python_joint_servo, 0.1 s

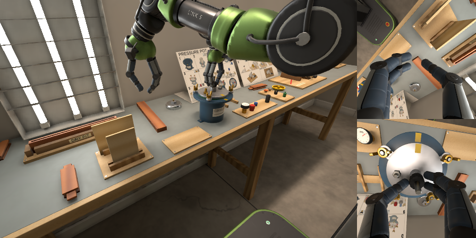R joints -33 17 76 -33 -105 -73, 499 -2 177, -2 9 -100, -19 98 9, 28, tips 0 -24 144, 12 22 147, -12 21 146. L joints 11 -6 114 -20 -73 -149, 463 334 242, 0 0 -100, 75 67 0, 19, tips 0 18 145, 12 -18 147, -12 -17 147. Torso joints 835. Base. Camera -44 535 428, 73 -46 -50, -55 -83 -4
right.servo_j([-0.580, 0.292, 1.323, -0.577, -1.826, -1.275])
right.gripper.move(0.028)
right.move_thumb(0.000, -0.024, 0.144)
right.move_index(0.012, 0.022, 0.147)
right.move_middle(-0.012, 0.021, 0.146)
left.servo_j([0.195, -0.110, 1.985, -0.352, -1.266, -2.609])
left.gripper.move(0.019)
left.move_thumb(0.000, 0.018, 0.145)
left.move_index(0.012, -0.018, 0.147)
left.move_middle(-0.012, -0.017, 0.147)
torso.move(0.835)
base.move(0.000, 0.000, 0.000)

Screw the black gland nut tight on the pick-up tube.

right.servo_j([-0.586, 0.213, 1.433, -0.600, -1.535, -1.751])
right.gripper.move(0.032)
right.move_index(0.012, 0.025, 0.147)
right.move_middle(-0.012, 0.025, 0.146)
